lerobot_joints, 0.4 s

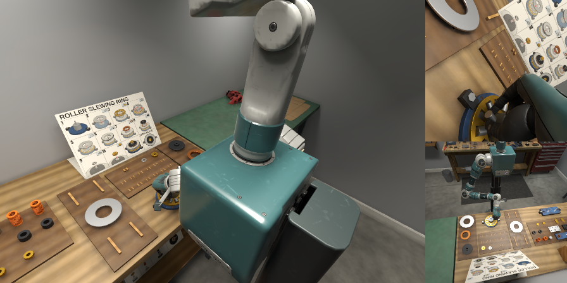R joints 16 34 -57 126 -7 -92 45, 405 -90 49, 6 -31 -95, 99 16 1, 2, tips 15 34 124, 16 59 126, 7 44 67, -10 42 60, -22 41 54. Torso joints 820. Base. Camera -78 294 757, 49 -66 -57, -75 -65 11
{"j1.pos": 16.2, "j2.pos": 34.4, "j3.pos": -56.6, "j4.pos": 125.8, "j5.pos": -7.2, "j6.pos": -92.2, "j7.pos": 44.8, "grip.pos": 3, "thumb_x.pos": 15.4, "thumb_y.pos": 34.0, "thumb_z.pos": 124.1, "index_x.pos": 16.2, "index_y.pos": 58.7, "index_z.pos": 125.8, "middle_x.pos": 6.6, "middle_y.pos": 44.2, "middle_z.pos": 67.3, "ring_x.pos": -9.6, "ring_y.pos": 41.7, "ring_z.pos": 59.9, "little_x.pos": -21.6, "little_y.pos": 40.9, "little_z.pos": 54.2, "t1.pos": 819.6, "forward.pos": 0.0, "left.pos": 0.0, "turn_left.pos": 0.0}

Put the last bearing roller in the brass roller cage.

{"j1.pos": 16.3, "j2.pos": 33.0, "j3.pos": -57.7, "j4.pos": 123.9, "j5.pos": -8.9, "j6.pos": -92.9, "j7.pos": 44.8, "grip.pos": 0, "thumb_x.pos": 16.1, "thumb_y.pos": 39.0, "thumb_z.pos": 122.9, "index_x.pos": 16.8, "index_y.pos": 54.4, "index_z.pos": 124.4, "middle_x.pos": 6.6, "middle_y.pos": 44.2, "middle_z.pos": 67.6, "ring_x.pos": -9.6, "ring_y.pos": 41.8, "ring_z.pos": 60.3, "little_x.pos": -21.1, "little_y.pos": 40.1, "little_z.pos": 54.9, "t1.pos": 819.6, "forward.pos": 0.0, "left.pos": 0.1, "turn_left.pos": 0.0}
